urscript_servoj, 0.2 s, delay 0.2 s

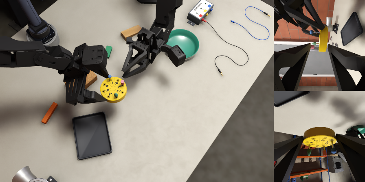R joints 64 13 97 -25 33 39, 335 -9 150, 48 45 -75, -67 74 2, 65. L joints 41 17 128 137 62 -68, 339 64 148, 21 -98 -2, 2 3 -100, 34. Camera 600 -196 807, -28 33 -90, 70 71 4
servoj([1.1226, 0.2317, 1.6897, -0.4427, 0.5802, 0.6817]) # right
rq_move(5) # right
servoj([0.7147, 0.2888, 2.2422, 2.3838, 1.0760, -1.1942]) # left
rq_move(124) # left

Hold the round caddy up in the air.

rq_move(15) # right
servoj([0.7506, 0.3511, 2.1631, 2.3850, 1.0555, -1.1979]) # left
